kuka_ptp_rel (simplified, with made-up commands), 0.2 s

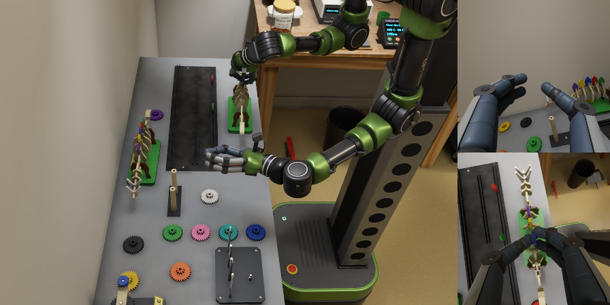R joints -29 -11 115 -41 -82 -157, 400 -180 1038, -7 -45 -89, -99 10 3, 0, tips 0 -8 145, 12 8 147, -12 8 146. L joints 31 -17 100 85 -71 -25, 526 280 1128, 99 -5 12, -1 -94 -34, 22, tips 0 20 145, 12 -19 147, -12 -19 147. Torso joints 830. Base. Camera 546 1059 1945, -6 -69 -72, -100 4 5

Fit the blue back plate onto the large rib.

R: PTP_REL {A1 0.11, A2 -0.12, A3 -0.22, A4 0.00, A5 0.29, A6 0.81}
L: GRIP(21.8)
